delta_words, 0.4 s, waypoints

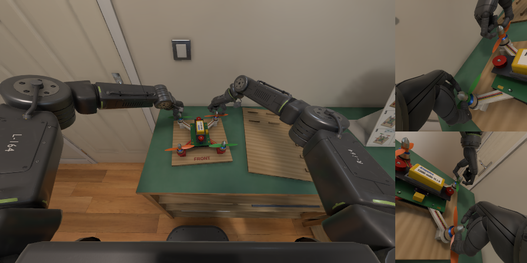R 98 470 516, 0 100 0, -94 0 34, 12, tips 14 22 91, 14 57 92, 6 36 62, -8 34 55, -18 33 48. L -95 473 500, 0 100 -1, -33 -1 -94, 13, tips 14 -21 90, 15 -57 91, 6 -36 56, -8 -33 50, -18 -33 45. Base. Head 0 50. Camera 564, 0 77 64, 100 0 0

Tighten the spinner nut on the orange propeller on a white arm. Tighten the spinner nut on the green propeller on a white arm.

R right 0 tipaway 0t500500500i500500500m500500501r500500500l500500502 L right 1 up 1 tipaway 1 ccw 51 close 1t500499500i500501500m500500506r500499505l501501502
